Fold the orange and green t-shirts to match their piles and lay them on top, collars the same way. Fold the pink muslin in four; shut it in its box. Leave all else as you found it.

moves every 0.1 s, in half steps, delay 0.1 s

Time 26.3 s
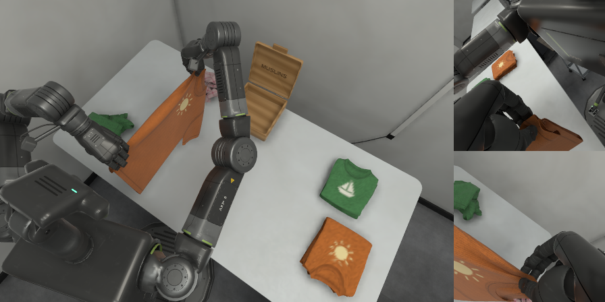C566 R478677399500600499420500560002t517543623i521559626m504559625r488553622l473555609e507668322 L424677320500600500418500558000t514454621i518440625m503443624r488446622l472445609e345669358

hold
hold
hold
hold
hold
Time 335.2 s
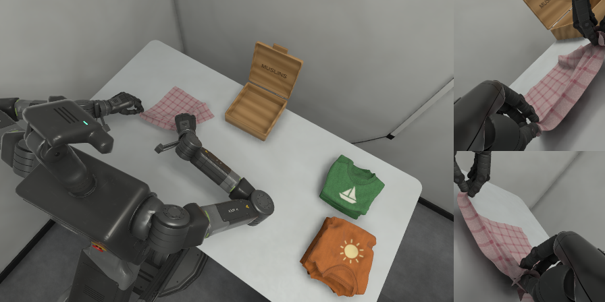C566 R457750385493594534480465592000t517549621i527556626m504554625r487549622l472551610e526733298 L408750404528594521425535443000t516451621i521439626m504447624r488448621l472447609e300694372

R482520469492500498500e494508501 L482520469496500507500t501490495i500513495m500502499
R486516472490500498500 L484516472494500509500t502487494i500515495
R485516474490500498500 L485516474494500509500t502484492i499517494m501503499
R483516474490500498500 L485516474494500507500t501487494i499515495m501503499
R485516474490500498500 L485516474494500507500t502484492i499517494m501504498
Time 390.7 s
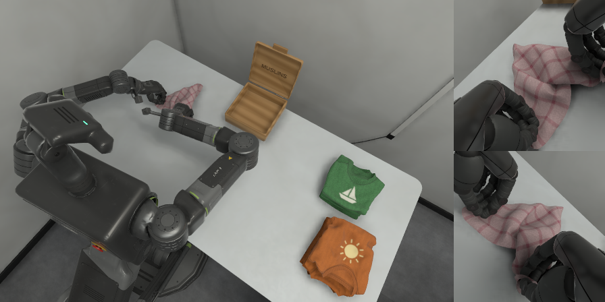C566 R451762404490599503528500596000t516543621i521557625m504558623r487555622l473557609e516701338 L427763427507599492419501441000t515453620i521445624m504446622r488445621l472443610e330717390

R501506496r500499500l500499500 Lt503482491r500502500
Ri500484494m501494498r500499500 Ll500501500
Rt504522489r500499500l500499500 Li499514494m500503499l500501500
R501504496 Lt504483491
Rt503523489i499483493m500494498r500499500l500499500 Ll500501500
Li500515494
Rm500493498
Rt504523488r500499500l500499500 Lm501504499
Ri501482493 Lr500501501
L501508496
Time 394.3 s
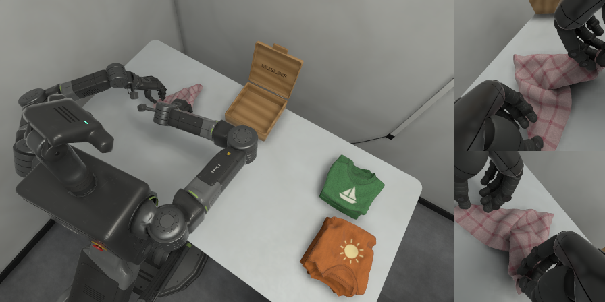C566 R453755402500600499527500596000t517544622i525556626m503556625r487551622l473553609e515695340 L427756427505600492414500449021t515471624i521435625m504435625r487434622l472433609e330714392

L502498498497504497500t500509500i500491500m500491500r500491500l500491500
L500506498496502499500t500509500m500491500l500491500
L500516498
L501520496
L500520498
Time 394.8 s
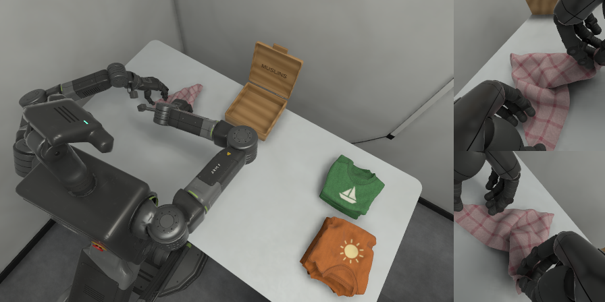C566 R453755402500600499527501596000t517544622i525556626m503556625r487551622l473553609e515695340 L427759427506599489413500451040t515481624i521426625m504426625r487426622l472424609e331715391

L500514498
hold
hold
L500498498
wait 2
L500502498
L501504496
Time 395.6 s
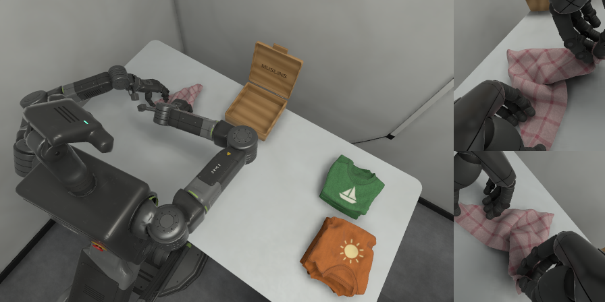C566 R453755402500600499527501596000t517544622i525556626m503556625r487551622l473553609e515695340 L427761427506599489413500451040t515481624i521426625m504426625r487425622l472424609e331716391

L501506496
L501506496
hold
L501506496
hold
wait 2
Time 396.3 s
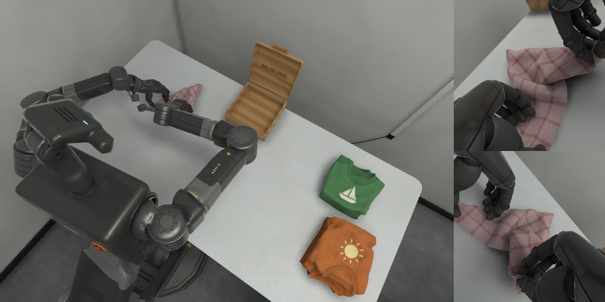C566 R453755402500600499527501596000t517544622i525556626m503556625r487551622l473553609e515695340 L428762427506599490413500451040t515481624i521426625m504427625r487425622l472424609e331716391

Lt500498500r500503500l500503500
Lt501492499i500503500m500500501r500505500l500505500
Lt501486498i500506499m500502500r500505500
Lt501484497i500508499m500503500l500503500
L499506496t501483495i500510498m500505499r500503500l500503500
L499506496t501488497m500505500r500503500l500504500
Lt501490497i500507498m500506500r500504500l500504500
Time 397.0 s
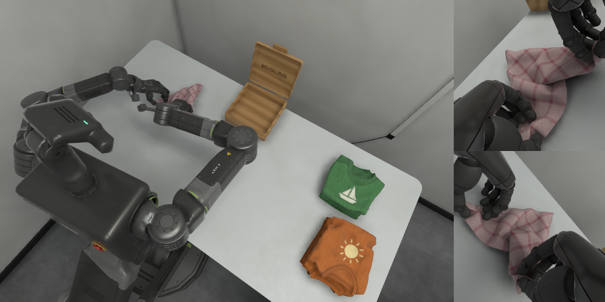C566 R453755402500600499527501596000t517544622i525556626m503556625r487551622l473553609e515695340 L428762427506599490413501451014t516462621i521436624m504431623r487432622l472430609e331716391

Lt500495499r500504500l500504500
L499506496t500498500i500503500m500503500r500504500l500504500
Lt499503502i500500501m500501501r500504500
Lt499506502i500499501l500503500
L497508495t499507503i500498502r500503500
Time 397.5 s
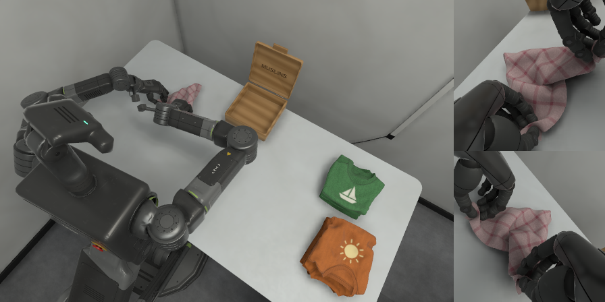C566 R453755402500600499527500596000t517544622i525556626m503556625r487551622l473553609e515695340 L428762427506599490413501451006t516459621i521440624m504437623r488438621l472436609e331716391

Li500498501l500502500
Lr500502500
Lt500498500i500502500m500501502r500502500l500502500
Lt501493498i500505499m500502501
Lt501487495i500508498m500504500
Lt502482492i499510496m500505499r500502500l500502500
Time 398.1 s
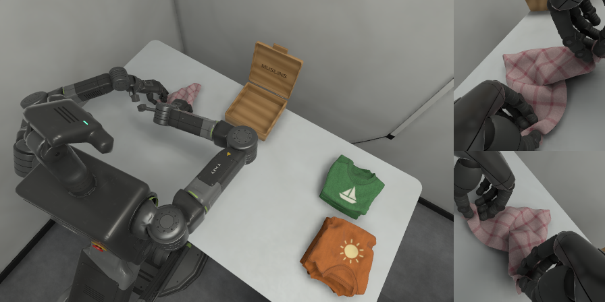C566 R453755402500600499527500596000t517544622i525556626m503556625r487551622l473553609e515695340 L428762427507599490413501451004t516459622i521442624m504439623r488441621l472439609e331716391

L499506496t502482491i499511496m500505499
Lt502481491m500505499
Li500512495r500501501l501501500
L497508495t502481491i500513495m500505499r500502501l501501500
Lt502480490i499514495l500502500
L497508495t502480490m500505499r500502500
Li499515495m501505499l500502500
Lt503479490i499516494r500502500
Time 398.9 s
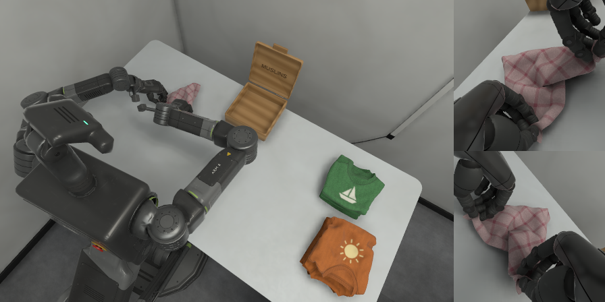C566 R453755402500600499527500596000t517544622i525556626m503556625r487551622l473553609e515695340 L428762427506599490413501451000t517456621i521442625m504444623r488445621l472443609e331716391

Lm501505499l500502500
Lt502478489m500505498
Li500517493m500506498r500501500
Lr500501500
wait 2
Ll500501500
L497506495
L497500495
L497492495
L498486498t502478488
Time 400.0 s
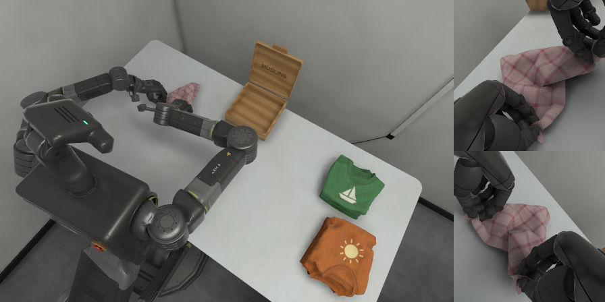C566 R453755402500600499527501596000t517544622i525556626m503556625r487551622l473553609e515695340 L427762426506599490413500451000t517455621i522442625m504445623r488447621l472446609e331716391

R503494497 L498478498t502479490i498516494
R505484495502498502500 L497470497t500486494i498512496m500503499
R507476495503496507500 L496464499t499494498i498508498m500501500r500501500
R509474496503494507500 L496462499t499493497i499509497
R509474496503494507500 L494462499
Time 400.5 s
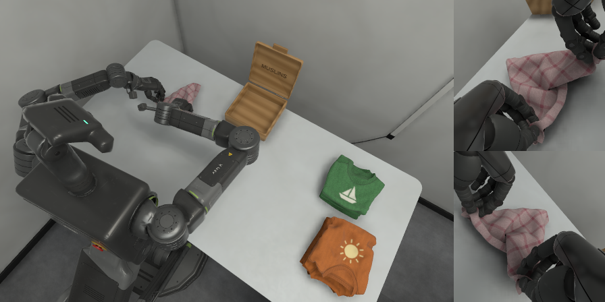C566 R454752402498600500525500597000t517544622i525556626m503556625r487551622l473553609e518693338 L426756427506599489413500451000t516456622i521442625m504445624r488447622l472446609e330713392

R507474495503494507500 L494462499t500492497
R509478498501496506500 L497466497
Rt502525487
L500494498
hold
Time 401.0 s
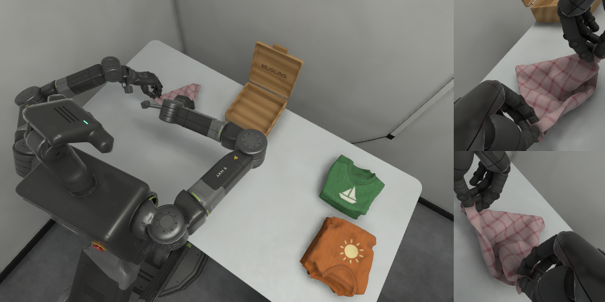C566 R455747402493600501521500598000t517544622i525556626m503556625r487551622l473553609e521692336 L425749426506599489413500451000t516456622i522442625m504445624r488448621l472446609e329711392

hold
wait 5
R501498496502500500500
hold
R503482497502500498500 L498480498502500500500
R507458497503500497500 L498456500504498501500
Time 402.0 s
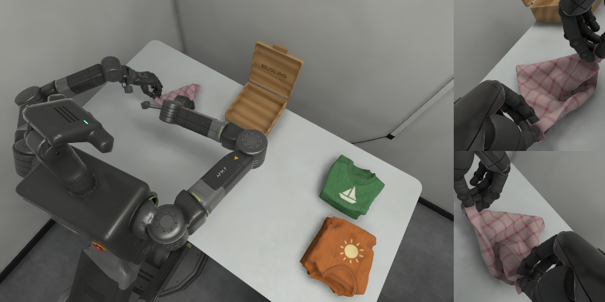C566 R455747402493600502521500598000t517544622i525556626m503556625r487551622l473553609e522692336 L425749426506599489413500451000t516456622i522442625m504445624r488448621l472446609e329711392

R509440498503500495500e506460499 L496436501508498500500
R511438496503498495500e506458499 L496432499508500500500
R511436496503498495500e507460497 L496432499508500500500
R511438496503500497500e507466495 L498434500508498500500
R511434496505500495500e505464495 L498432502509498498500
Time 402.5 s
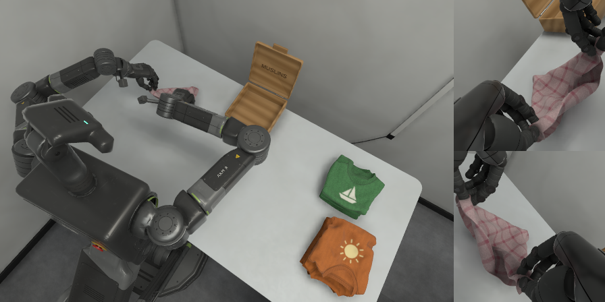C566 R457733402497600505520496598000t517544622i525556626m503556625r487551622l473553609e523682335 L424734427506600496413503450000t516456622i522442625m504445624r488448621l472446609e328705394

R510436494505500495500e503464495 L496432501509500498500
R510438494503500495500e503464495 L494434499508500500500
R511438496503500495500e503466495 L496434499508498500500
R514438501505498497500e506468491 L502436502507498497500
R519440508507496497500 L506438510505498495500
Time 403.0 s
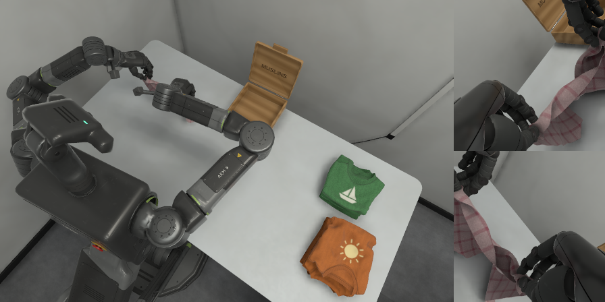C566 R460717401502600509520491598000t517544622i525556626m503556625r487551622l473553609e524673333 L423717428507600504414508449000t516456622i522442625m504445624r488448621l472446609e329699396

R524440514509496498500 L509440512505498495500
R524442514509496498500i494482492 L511440513506498493500
R524442514508494500500 L511440513506496493500
R524440514510494500500 L509442514506496493500
R524440514510496500500r500499500l500499500 L509440514506498493500
